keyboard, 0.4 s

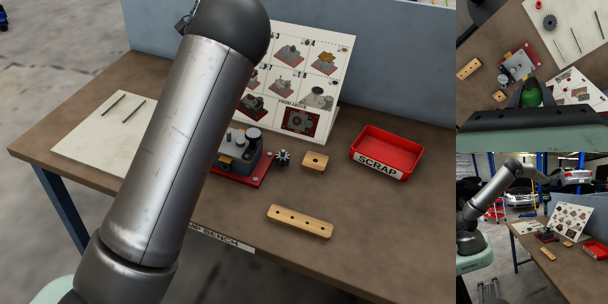R -22 501 765, 0 100 0, -58 0 82, 33. Camera 741, -1 70 71, 100 1 0

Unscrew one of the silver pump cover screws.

> d1 q49 x33
